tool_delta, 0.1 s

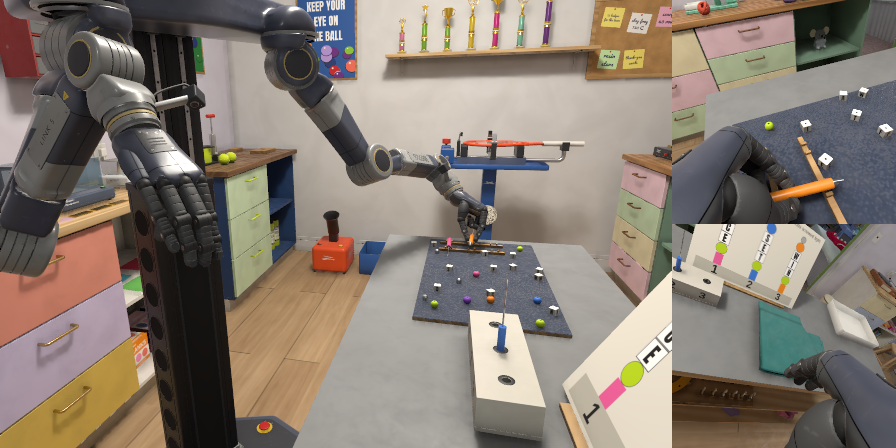R -188 162 501, 0 100 0, 75 0 -66, 96, tips 15 -12 123, 21 106 124, 4 106 125, -13 107 122, -28 104 102. L 372 373 1148, -14 87 -48, -96 0 27, 0, tips 15 -36 124, 17 -57 126, 6 -44 66, -10 -40 59, -21 -40 53. Base. Camera 412, 0 28 96, 100 2 0

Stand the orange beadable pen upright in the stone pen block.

R500500500500500500500 L530503485501499503501t501495499i500506498m500500499r500499499l500499499 B500500500
